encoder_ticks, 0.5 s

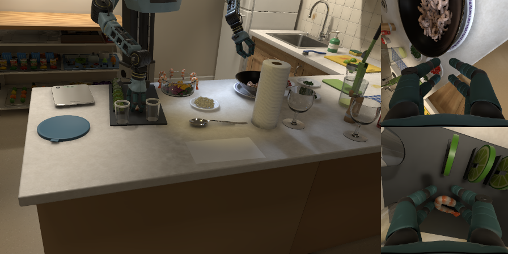R joints 51 55 -76 63 73 -66 -153, 479 -459 935, -3 -9 -100, -95 30 0, 25, tips 18 -21 130, 19 20 130, -19 27 131, -19 -28 131. L joints 70 70 -96 118 34 -59 77, 511 307 1073, 57 12 -81, -80 -13 -58, 15, tips 19 16 131, 19 -15 131, -19 -16 131, -19 15 131. Torso joints 913. Base. Camera 1549 -1264 1570, -59 65 -47, 71 70 9
2629,2679,1183,2765,2881,1296,309,25,18,-21,130,19,20,130,-19,27,131,-19,-28,131,2841,2848,960,3387,2440,1372,2920,15,19,16,131,19,-15,131,-19,-16,131,-19,15,131,913,0,0,2048

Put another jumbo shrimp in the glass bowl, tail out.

2663,2745,1195,2955,2824,1192,588,24,19,-21,130,19,19,130,-19,21,130,-19,-21,130,2840,2849,960,3388,2440,1373,2920,15,19,16,131,19,-16,131,-19,-16,131,-19,16,131,913,0,0,2048
